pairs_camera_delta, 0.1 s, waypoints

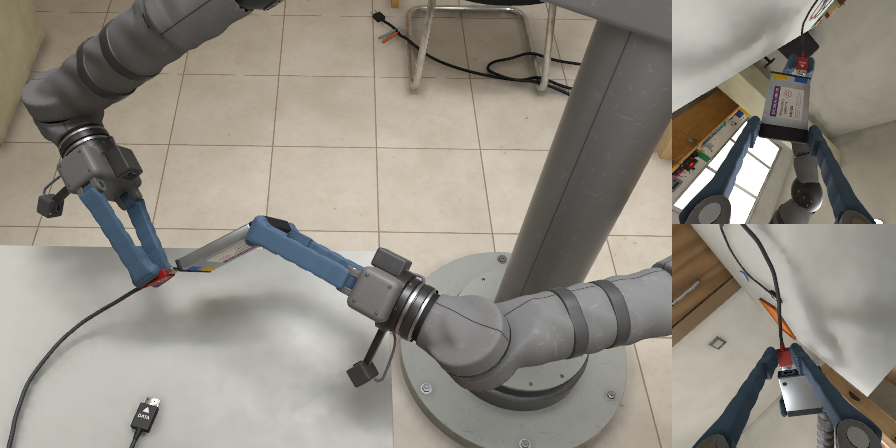R -216 56 843, 51 83 -23, 29 8 95, 20. L -68 15 822, -85 -44 30, -29 -9 -95, 74. Camera 800, 1 -59 -80

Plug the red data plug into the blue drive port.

R: position x=+6 y=+0 z=+0 rotation rx=+0.0 ry=+0.0 rz=+0.2 grip=-20 | L: rotation rx=-0.1 ry=-0.1 rz=+0.1 grip=-9
